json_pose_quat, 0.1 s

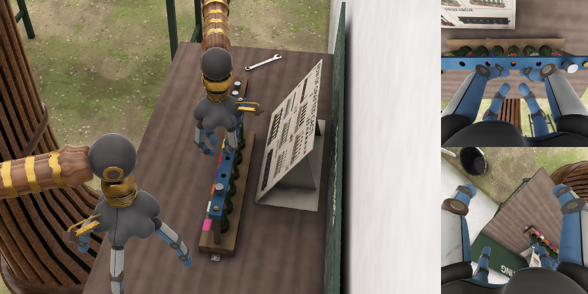R 558 -593 380, 0 0 -100, 0 100 0, 195, tips 0 -110 179, 109 0 179, 0 109 179, -109 0 179. L 650 -115 235, 1 0 -100, 70 -71 1, 37, tips 0 28 179, 28 0 179, 0 -28 179, -28 0 179. Base. Camera 858 -1196 1328, -13 69 -71, 99 17 -2
{"right": {"position": [0.558, -0.593, 0.380], "rotation": [0.001, 0.000, -1.000, -0.001], "gripper": 0.195, "thumb": [0.000, -0.110, 0.179], "index": [0.109, 0.000, 0.179], "middle": [0.000, 0.109, 0.179], "ring": [-0.109, 0.000, 0.179]}, "left": {"position": [0.650, -0.115, 0.235], "rotation": [0.003, 0.925, 0.380, 0.003], "gripper": 0.037, "thumb": [0.000, 0.028, 0.179], "index": [0.028, 0.000, 0.179], "middle": [0.000, -0.028, 0.179], "ring": [-0.028, 0.000, 0.179]}, "base": [0.000, 0.000, 0.000]}

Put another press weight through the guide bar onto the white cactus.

{"right": {"position": [0.558, -0.594, 0.380], "rotation": [0.000, 0.000, -1.000, 0.000]}, "left": {"position": [0.640, -0.060, 0.227], "rotation": [-0.001, 0.925, 0.380, -0.001], "ring": [-0.027, 0.000, 0.179]}}
